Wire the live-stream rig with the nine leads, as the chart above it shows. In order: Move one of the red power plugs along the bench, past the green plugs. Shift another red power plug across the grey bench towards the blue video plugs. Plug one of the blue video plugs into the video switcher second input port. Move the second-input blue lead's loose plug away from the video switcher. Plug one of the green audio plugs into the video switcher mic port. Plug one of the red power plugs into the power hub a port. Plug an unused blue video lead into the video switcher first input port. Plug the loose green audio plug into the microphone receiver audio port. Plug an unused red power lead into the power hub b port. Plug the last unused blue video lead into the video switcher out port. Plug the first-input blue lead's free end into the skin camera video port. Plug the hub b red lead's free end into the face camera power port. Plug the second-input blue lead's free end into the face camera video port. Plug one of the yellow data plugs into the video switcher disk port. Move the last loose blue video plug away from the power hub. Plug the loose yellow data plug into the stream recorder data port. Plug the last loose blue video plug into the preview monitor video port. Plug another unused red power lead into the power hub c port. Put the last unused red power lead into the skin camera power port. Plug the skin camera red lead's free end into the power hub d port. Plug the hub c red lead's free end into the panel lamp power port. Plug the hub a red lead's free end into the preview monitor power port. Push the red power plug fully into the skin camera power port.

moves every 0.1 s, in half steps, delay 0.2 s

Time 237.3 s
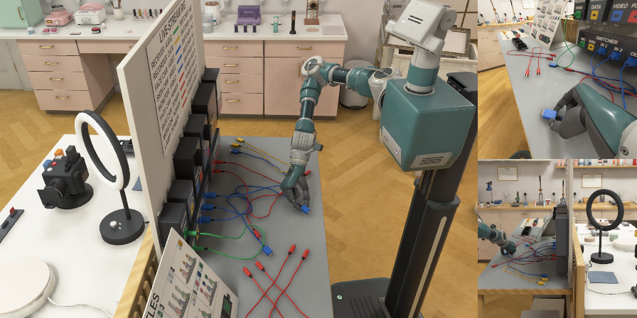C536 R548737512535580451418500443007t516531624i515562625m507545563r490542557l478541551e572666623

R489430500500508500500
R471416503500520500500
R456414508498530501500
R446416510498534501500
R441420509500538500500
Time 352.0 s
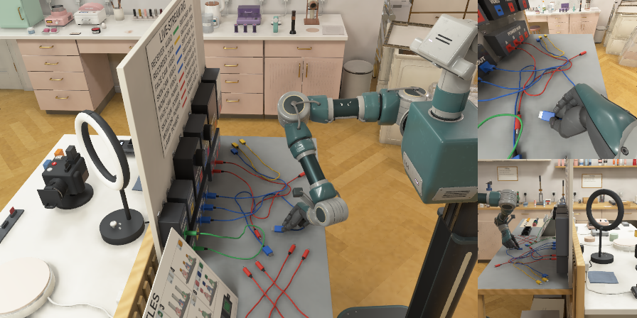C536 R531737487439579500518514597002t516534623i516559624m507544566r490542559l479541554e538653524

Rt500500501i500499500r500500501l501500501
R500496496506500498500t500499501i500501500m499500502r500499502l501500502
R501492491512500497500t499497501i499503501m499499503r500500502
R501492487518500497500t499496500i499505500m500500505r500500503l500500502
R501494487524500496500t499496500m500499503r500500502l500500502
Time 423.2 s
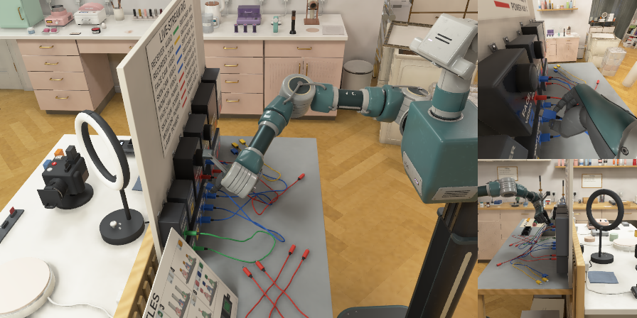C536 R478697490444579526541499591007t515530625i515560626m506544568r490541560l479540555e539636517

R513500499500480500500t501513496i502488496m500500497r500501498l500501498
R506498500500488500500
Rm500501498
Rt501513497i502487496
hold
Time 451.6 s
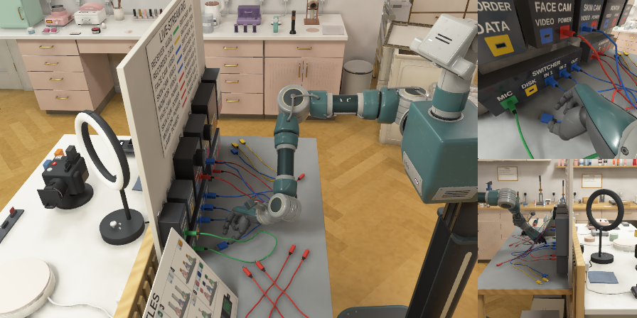C536 R487732474446580473455500589014t515526624i515568626m506543574r490541566l479539559e539651530

R499520498
R503518497
R503514497
R502510499
R502506499
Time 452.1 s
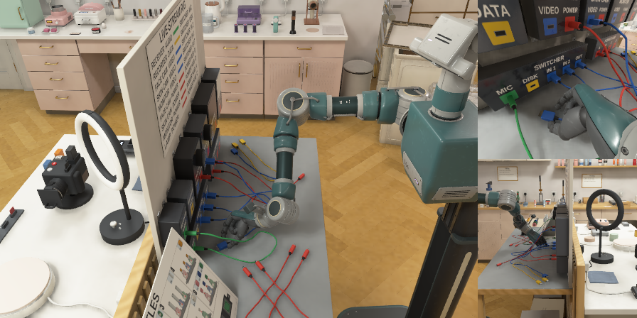C536 R485737474447580471452500588014t515526624i515568626m506543574r490541566l479539559e539653530

R502504499
hold
hold
Rt499506500i500494500
R501502497
Ri500494500
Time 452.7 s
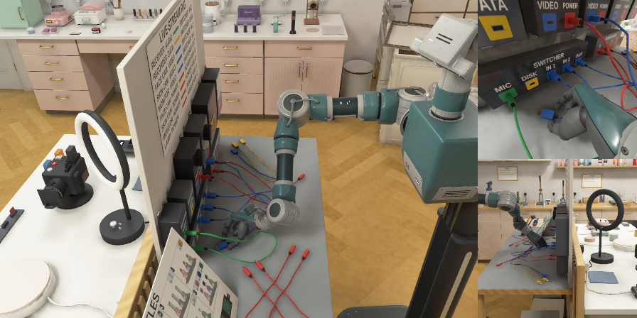C536 R486738473447580471452500588014t516526624i515568626m506543574r490541566l479539559e539654530

R502500499t499505500i500493500
Rt499502499i500497499
Rt500506498i501493498m500500499r500500499l500500499
Rt500511496i502490496m500500497r500500497l500500497
Rt500510497l501500497
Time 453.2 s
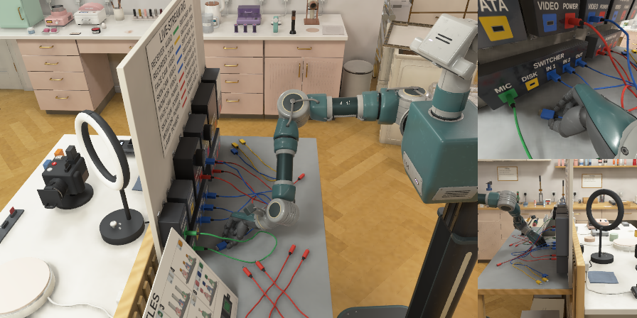C536 R485738474447580471452500588007t516530625i515562626m506543574r490541566l479539559e539654530

Rt500508498i501492498m500500497r500500497
Rt499504499i500495499m500500497r500500497l501501498
Ri500496499m500500497
Rt499505499m500500497r500500497l500501498
Rt500506498i501494498r500501498
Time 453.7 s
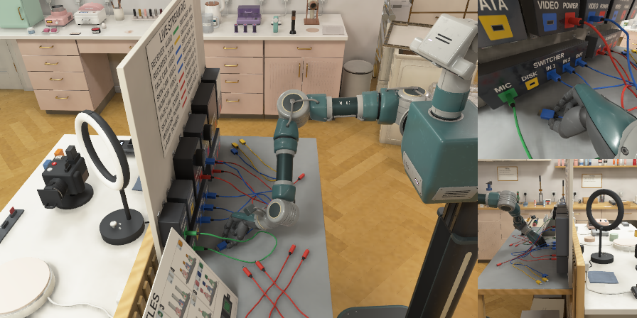C536 R486738474447580471452500588006t516531624i516561626m507544570r490540562l479539556e539654530

Rt500505499i501496499
hold
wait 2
R501496497t500507498i501493498
R501488497m500501499r499501499l500501499
R501478497i500492498m500501498r499501498
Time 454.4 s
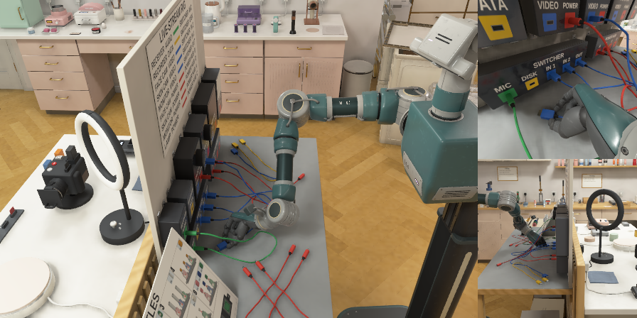C536 R486738474447580471452500588007t516531624i516562626m507544567r490541560l479540554e539654530

R504468498
R504466498
R502476499
hold
R501498497
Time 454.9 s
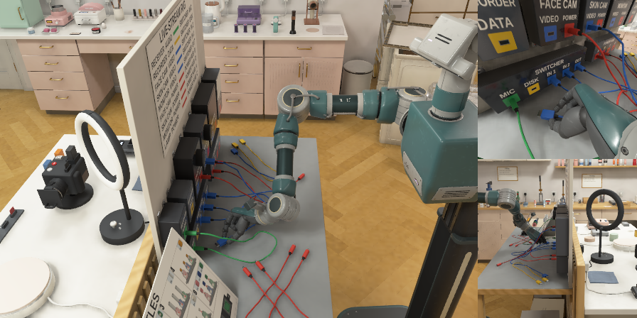C536 R486733473447580471452500588007t516531624i515561626m507545566r490542558l478541553e539651531

hold
R504494498
R510472498500508500500
R515448500500516500500
R516432506500526500500
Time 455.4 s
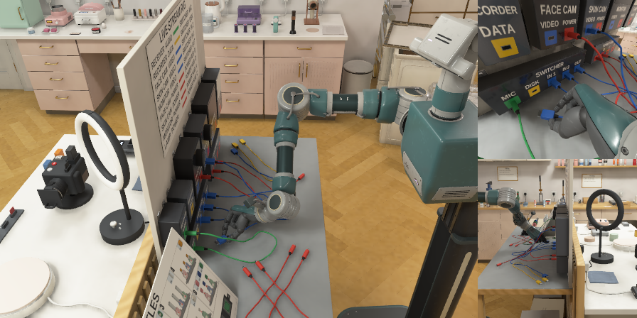C536 R486731474447580471452500588007t516531624i515561626m507545565r490542558l478541553e539650532

R511428517501534502500t501508498i501492497m500500499l500500499
R506430524499538503500t501510498i501490497m500500498r500501498
R503434527499540503500t502512497i502489496
R501438528501540502500t502513496i502488496l500500499
R500440526502538504500t501514496i502486495m500500499
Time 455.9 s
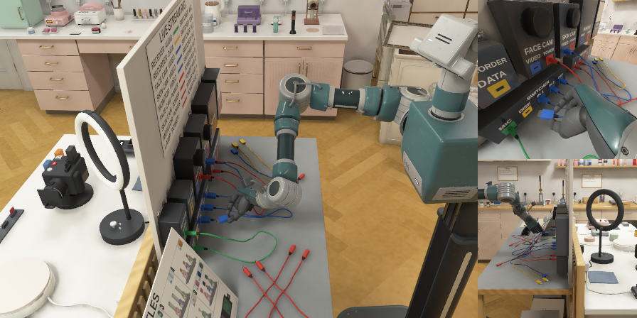C536 R488713478440579486478501598007t516531624i515561625m507545564r490543557l478541552e539642531

R493444529502536504500t499508497i501492497l500501499e502470490
R483452531501532502500e504458483
R470466528500524500500t498496503i499504503m499499511r500497510l501498508e503470486
R465482519500514500500t499497503
R475492513t499499502i499502502l501498507
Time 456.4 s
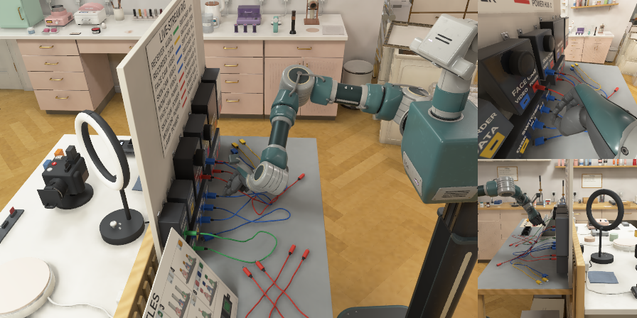C536 R486700487437578505508500600000t516541622i517552623m507545563r490543556l478542551e540634529

Rt499504501i500497501
R502498499t500505500
Rt500502499
Rt501509497i502490497m500500499r500501498l500500499
R502504495t502515495i503484494m500500497r500500497l500500497
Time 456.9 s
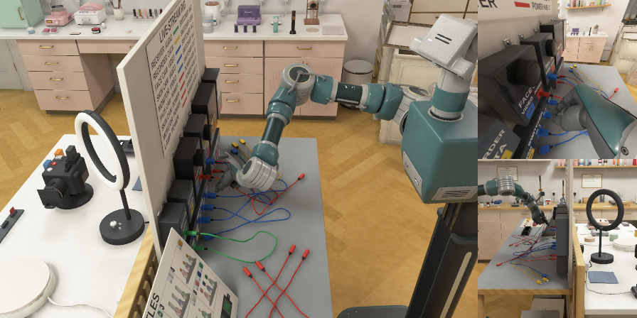C536 R480697490438578509515500599000t515541625i516554626m506544574r490540566l479539559e540633528

R504520483499502498500t501513496i502487495l501500497
R506540467499504498500t500505498i500495498m500500497r500500497l501501497
R507558454501504497500i500496498m501500497r500500497l501501498
R503570451501506497500t501504498m501500497r500500497l500501498
R489578463499506498500i501496499m500500497r500501498
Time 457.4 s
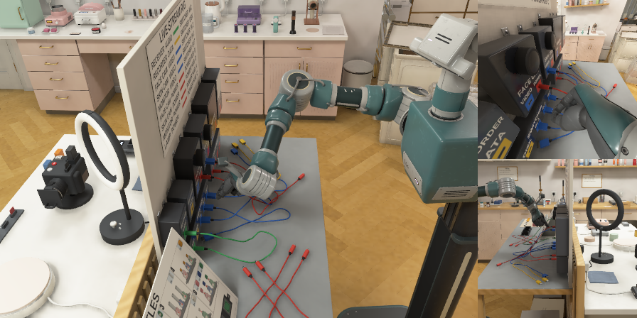C536 R481703486439579510516500599000t514542624i516552626m506544571r490540563l479540556e539636524

R476580480499506498500t501504499m500500499
R468578492499506498500
R468574496500506500500e508572462
R475564502e509570475
R485554506e510560487
